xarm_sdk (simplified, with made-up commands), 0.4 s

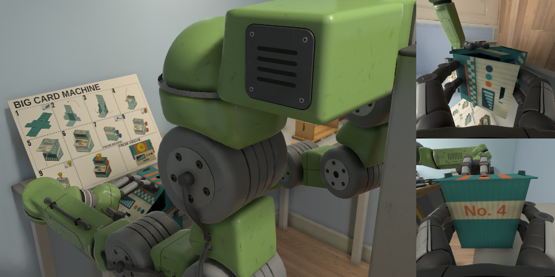R 555 -63 879, 0 100 -4, 100 0 0, 105, tips 18 -61 148, 18 60 147, -18 60 147, -18 -59 147. L 536 10 895, -2 -90 -43, 2 43 -90, 84, tips 19 47 147, 18 -53 146, -18 -54 146, -18 41 147. Base. Camera -232 519 1426, 67 -64 -37, -70 -72 -3
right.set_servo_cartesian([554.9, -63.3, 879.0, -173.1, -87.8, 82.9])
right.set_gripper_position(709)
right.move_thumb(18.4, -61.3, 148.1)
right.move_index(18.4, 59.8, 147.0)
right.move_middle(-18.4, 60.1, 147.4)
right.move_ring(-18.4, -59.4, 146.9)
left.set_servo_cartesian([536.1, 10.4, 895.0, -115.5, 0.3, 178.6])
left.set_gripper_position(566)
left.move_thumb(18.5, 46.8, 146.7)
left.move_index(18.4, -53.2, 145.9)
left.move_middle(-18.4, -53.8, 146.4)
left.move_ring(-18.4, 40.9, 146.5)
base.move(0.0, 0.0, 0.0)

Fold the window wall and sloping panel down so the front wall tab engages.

right.set_servo_cartesian([554.8, -61.7, 879.1, -174.3, -87.8, 84.1])
right.set_gripper_position(608)
right.move_thumb(18.4, -52.3, 149.8)
right.move_index(18.4, 39.8, 148.6)
right.move_middle(-18.4, 40.3, 149.1)
right.move_ring(-18.4, -38.4, 148.4)
left.set_servo_cartesian([535.5, 8.4, 885.1, -119.7, 0.0, 178.7])
left.set_gripper_position(434)
left.move_thumb(18.5, 39.4, 146.7)
left.move_index(18.4, -35.5, 145.9)
left.move_middle(-18.4, -38.0, 146.5)
left.move_ring(-18.4, 28.6, 145.5)
